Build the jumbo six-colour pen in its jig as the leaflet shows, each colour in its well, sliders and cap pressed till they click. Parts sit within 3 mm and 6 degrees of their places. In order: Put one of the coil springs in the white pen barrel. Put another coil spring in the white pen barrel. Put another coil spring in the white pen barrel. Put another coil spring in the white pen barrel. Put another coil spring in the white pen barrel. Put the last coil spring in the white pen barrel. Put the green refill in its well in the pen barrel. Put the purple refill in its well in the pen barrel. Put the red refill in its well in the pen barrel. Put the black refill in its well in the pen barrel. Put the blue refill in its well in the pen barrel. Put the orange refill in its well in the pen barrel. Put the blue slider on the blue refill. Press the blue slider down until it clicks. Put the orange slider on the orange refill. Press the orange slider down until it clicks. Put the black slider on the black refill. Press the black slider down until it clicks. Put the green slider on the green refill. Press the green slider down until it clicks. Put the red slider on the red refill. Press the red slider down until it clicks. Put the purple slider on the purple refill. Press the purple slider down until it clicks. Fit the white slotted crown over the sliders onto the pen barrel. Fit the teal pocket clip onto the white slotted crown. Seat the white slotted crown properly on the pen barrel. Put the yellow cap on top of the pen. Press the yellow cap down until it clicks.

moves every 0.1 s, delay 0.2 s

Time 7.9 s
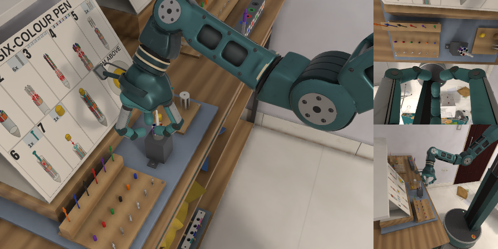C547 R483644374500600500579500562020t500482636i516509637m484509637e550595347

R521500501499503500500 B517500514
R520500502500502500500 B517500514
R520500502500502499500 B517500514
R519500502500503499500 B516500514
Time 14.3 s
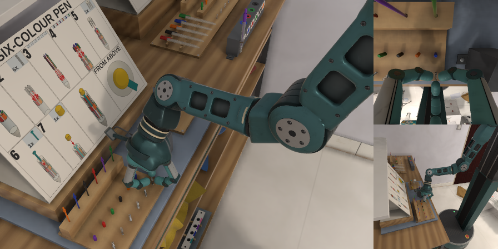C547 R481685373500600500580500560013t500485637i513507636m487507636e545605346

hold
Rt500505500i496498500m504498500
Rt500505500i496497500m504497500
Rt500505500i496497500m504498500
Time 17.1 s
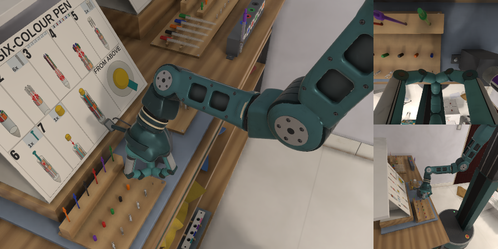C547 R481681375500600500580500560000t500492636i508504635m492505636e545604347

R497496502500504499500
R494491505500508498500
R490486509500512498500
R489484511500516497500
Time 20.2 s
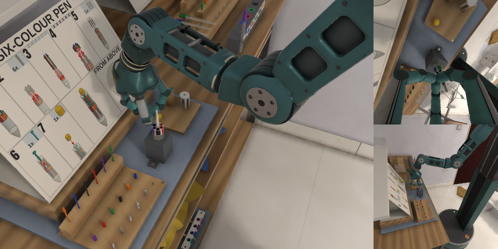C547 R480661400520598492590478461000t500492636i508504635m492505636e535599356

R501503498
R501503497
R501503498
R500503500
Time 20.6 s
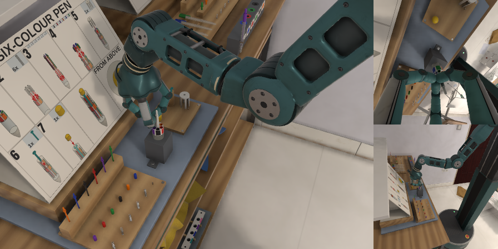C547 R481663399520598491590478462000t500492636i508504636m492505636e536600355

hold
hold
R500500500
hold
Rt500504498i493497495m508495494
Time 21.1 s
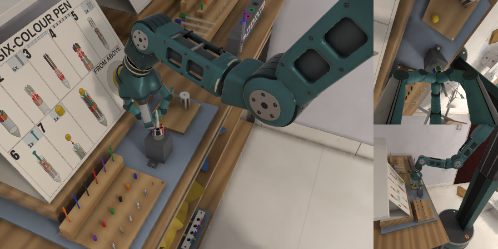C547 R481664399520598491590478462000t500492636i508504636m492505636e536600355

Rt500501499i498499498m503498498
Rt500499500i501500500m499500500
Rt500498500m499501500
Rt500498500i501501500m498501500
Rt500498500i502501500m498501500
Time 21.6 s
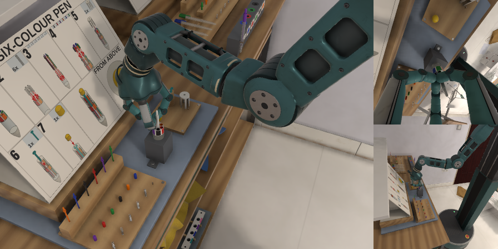C547 R481664399520598491590478462002t500492636i508505636m492505636e536600355

Rt500496500i504502500m497502500
hold
Rt500497500
hold
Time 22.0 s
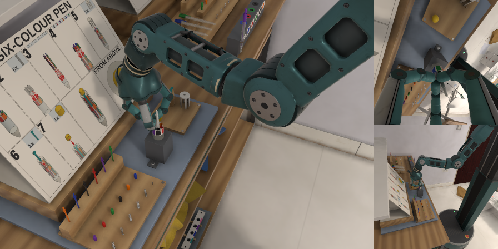C547 R481664399520598491590478462009t500488636i511506636m489506636e536600355

hold
R497497501
R494493501500498500500t500499500
R489493496500492502500
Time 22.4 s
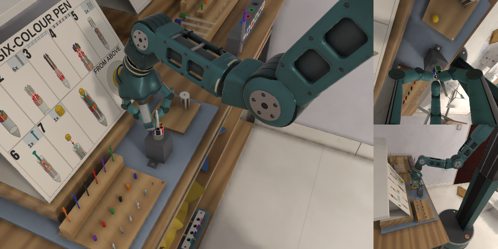C547 R481664399520598491590478462012t500486636i513507636m488507636e536600355

R486496490500485503500
R486500486500482504500
R487503483499482504500
R492507480499482504500
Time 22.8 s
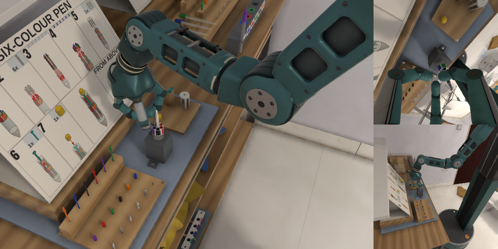C547 R476661397518598494595481476013t500485636i513507636m488507636e534599355

R496509478499482504500
R499511477499482505500
R502513477499481505500
R505515477500481504500
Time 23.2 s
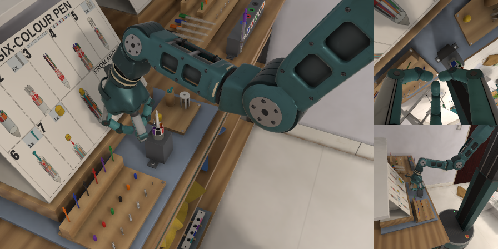C547 R473664388513599498599487503013t500485636i513507636m488507636e537601351

R506517476500482504500
R506518475499482504500
R506519476499482504500
R506519476499482504500
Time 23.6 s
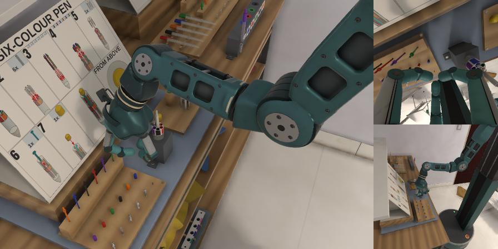C547 R475671378507600500595493530013t500485636i513507636m488507636e542604346

R506519477499482504500
R504515482499486503500
R503511487499490502500
R502506493
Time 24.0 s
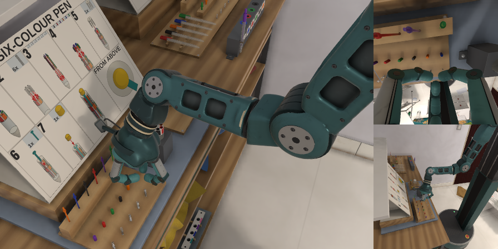C547 R477679368502600500584498554013t500485636i513507636m488507636e546605343

R501502498500498501500
hold
hold
hold
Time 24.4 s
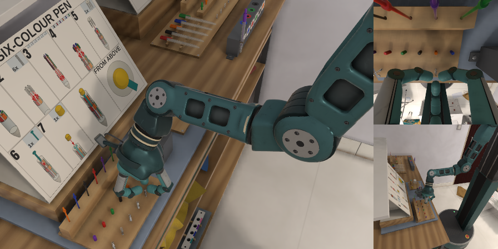C547 R478681365500600500580500560013t500485636i513507636m488507636e546605343

hold
hold
hold
R500499501
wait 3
R500504500
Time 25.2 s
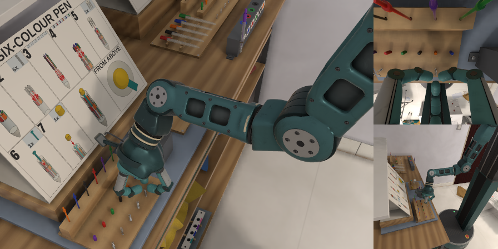C547 R478681365500600500580500560013t500485636i513507636m488507636e546605343

R500508500
R500509500
R499508500
R500505499
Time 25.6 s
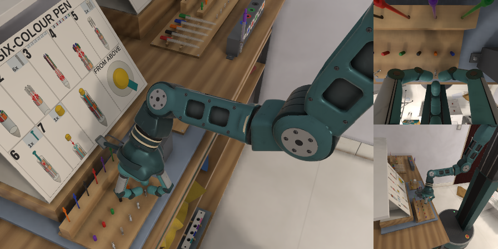C547 R478684365500600500580500560013t500485636i513507636m488507636e545605343

hold
hold
Rt500502500i498499500m502499500
Rt500505500i496498500m504498500
hold
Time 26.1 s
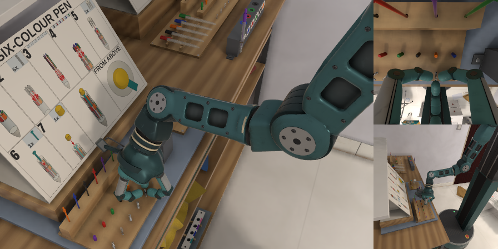C547 R478685365500600500580500560013t500485636i512507636m488507636e545605344

Rt500504500i496498500m504498500
Rt500504500i496498500m504498500
Rt500504500i496498500m504498500
Rt500501499i498499498m502499498
Rt500503496i494497494m506497494
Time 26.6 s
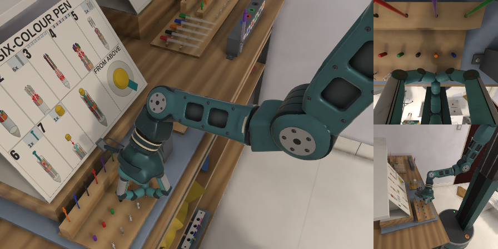C547 R478685365500600500580500560003t500491636i508505637m492505637e545605344

Rt500506494i491495491m510494490
hold
Rm509495493
Ri492495494
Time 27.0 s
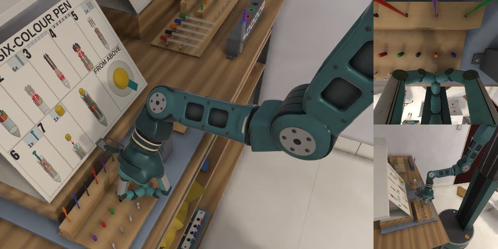C547 R478685365500600500580500560001t500491635i508504635m492504636e545605344

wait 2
R500499500
R500494500
R500489501
R499490505
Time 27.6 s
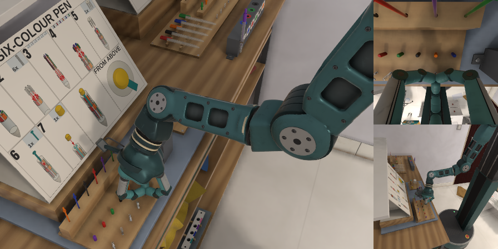C547 R478685365500600500580500560001t500491635i507504635m492504636e546605343

R498494509
R498497507
hold
hold
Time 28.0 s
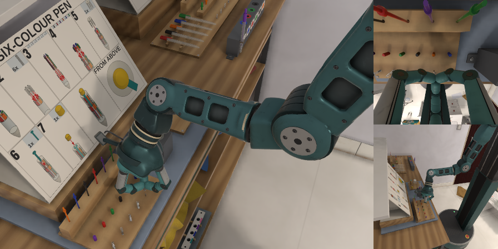C547 R477681368500600500580500560001t500491635i507504635m493504636e545605344

R504496504500503500500
R508492508499507500500
R514488514497512501500
R518485519496516502500
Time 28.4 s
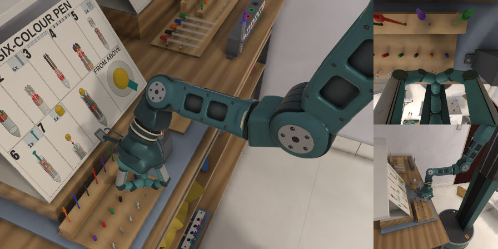C547 R478680369500600500582500557001t500491635i507504635m493504636e547605344

R520483521497518501500
R520482521497518501500
R520482520497518501500
R520482520497518501500
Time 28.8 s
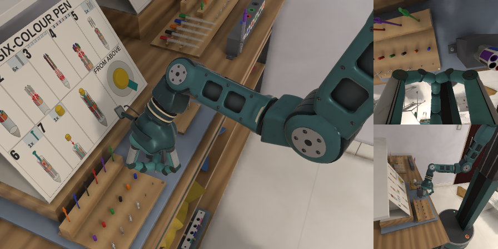C547 R486673377497600495593505536001t500491635i507504635m493504636e553607342

R520483521496518501500
R519483521496518501500
R516485521497518501500
R512487522497518501500
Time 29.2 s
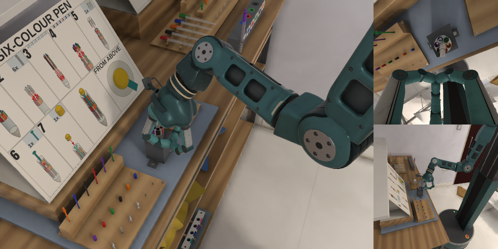C547 R494665386493599490599508509001t500491635i507504635m493504636e557607341

R505490522497517501500
R498492521497517501500
R487496519497517501500
R479500516497516501500
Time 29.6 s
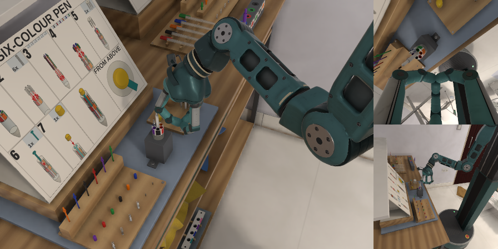C547 R498660395488599488598510483001t500491635i507504635m493504636e557607344

R479502510498513501500
R484501506499508501500
R491500502500504501500
hold
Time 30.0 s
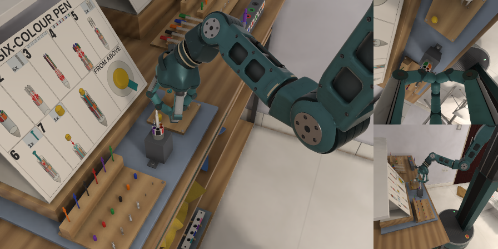C547 R491660401484598487592510463001t500491635i507504635m493504636e553606347

hold
hold
hold
hold
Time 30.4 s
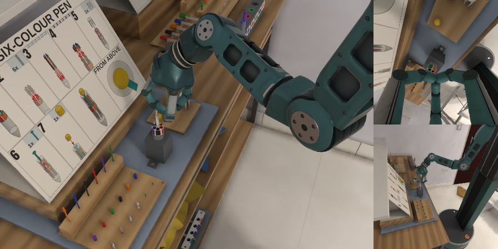C547 R488660401483598487591511460001t500491635i507504635m493504636e553606348

hold
R498502499
R497503499
R496503499
R496503499500501500500
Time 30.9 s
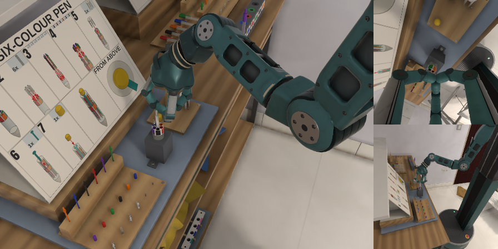C547 R488660401483598487591511460001t500491635i507504635m493504636e553606348

R497504498
R499503497
R500503497
R499503497
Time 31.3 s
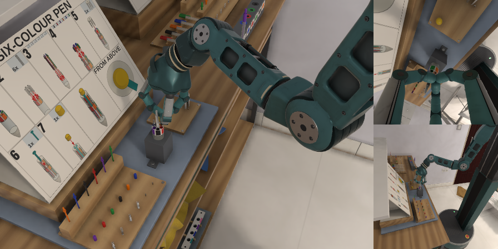C547 R486662400483598487591511459001t500491635i507504635m493504636e552606348

R499503498
R500503500
hold
hold
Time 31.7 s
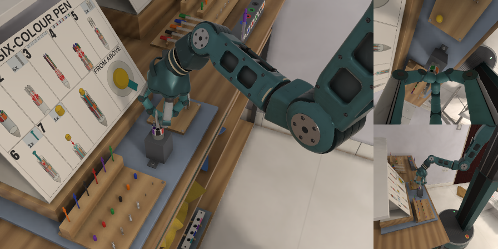C547 R486663399483598487591511459001t500491635i507504635m493504636e552606347

R500500500
hold
hold
hold
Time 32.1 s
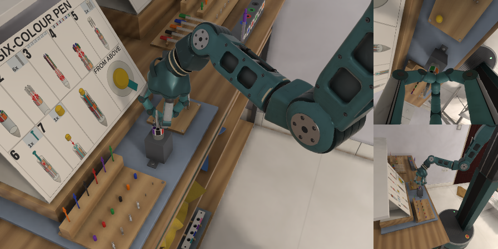C547 R486664400483598487591511459001t500491635i507504635m493504636e552606347

hold
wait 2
Rt500504497i494497496m507495494
Rt500501499i498499499m503498498
Rt500499500i501500500m499500500
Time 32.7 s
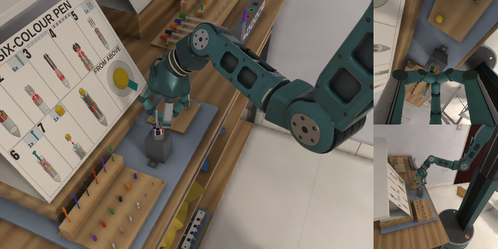C547 R486664400483598487591511459001t500491635i507504635m493504636e552606347

Rt500499500i501501500m499501500
Rt500498500i502501500m498501500
Rt500497500i502501500m498501500
Rt500496500i503502500m497502500
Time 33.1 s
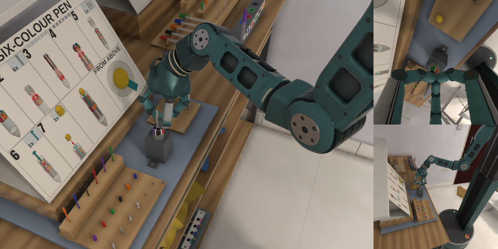C547 R486664400483598487591511459004t500490635i509505636m491505636e552606347

hold
hold
Rt500499501i501501501
hold
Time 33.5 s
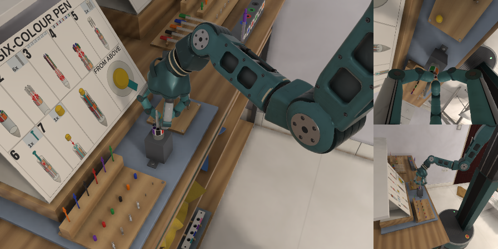C547 R486664400483598487591511459011t500486635i512507636m488507636e552606347

R502496501
R505491503500499500500m499500500
R509484502501494500500
R513479499502489499500
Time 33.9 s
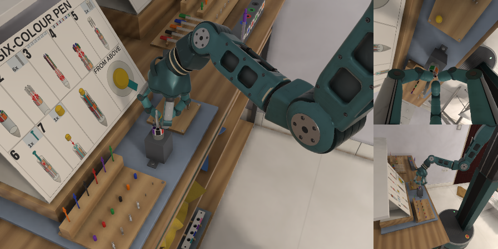C547 R487662400483598487591511459012t500485636i512507636m488507636e552606347

R512480493503486499500
R508484487503485499500
R501493480503484498500
R495503475503483498500
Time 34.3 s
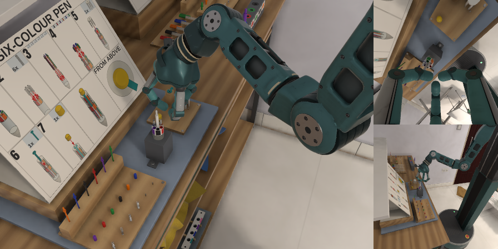C547 R492654398485598488596511475013t500485636i512507636m487507636e554606347

R491512472503483498500
R488517471503483498500
R485521470503482498500
R484523471503482499500
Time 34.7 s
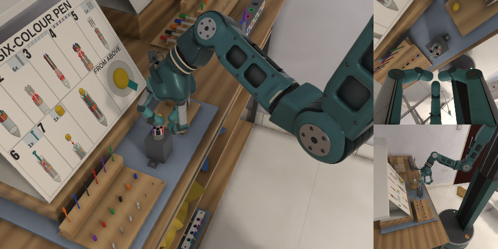C547 R489658386492599491600509504013t500485636i512507636m487507636e555607342

R484525471503482499500
R484525471503482499500
R484524471503483499500
R484524471503483499500
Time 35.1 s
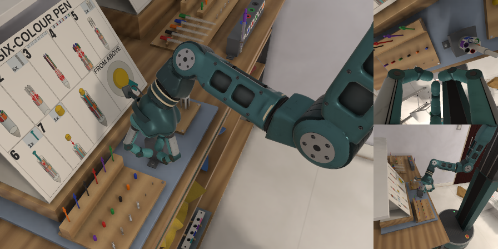C547 R482668373496600494595505531013t500485636i512507636m487507636e553607341

R485524471503483499500
R486522473503484499500
R489516480502488499500
R493510488501492500500
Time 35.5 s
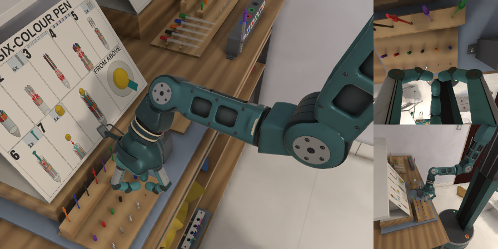C547 R476679361500600499584501554013t500485636i512507636m487507636e548606341

R497504494
R500501498500499500500
hold
hold
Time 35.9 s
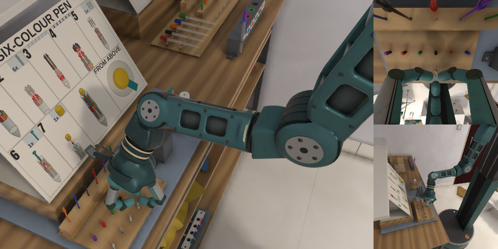C547 R474681357500600500580500560013t500485636i512507636m487507636e546606341

R500504500
R500508500
R500509500
R500508500
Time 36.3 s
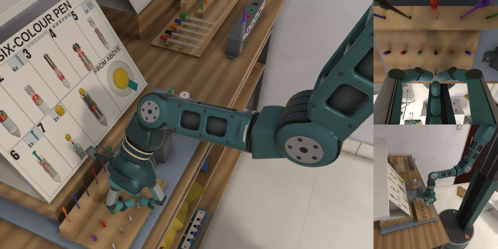C547 R475683357500600500580500560013t500485636i512507636m487507636e546605341

hold
R499501500
hold
R500500500t500505500i496498500m504498500
